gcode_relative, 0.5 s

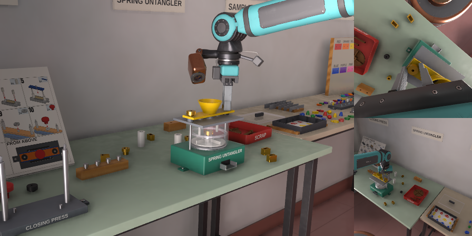R 541 56 165, 0 0 -100, -72 70 0, 31. Camera -207 982 396, 70 -68 -23, -69 -72 2

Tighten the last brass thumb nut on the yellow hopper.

G91 G1 X0.3 Y-0.1 Z-0.1 A0.1 B0.0 C-0.1 S13.8
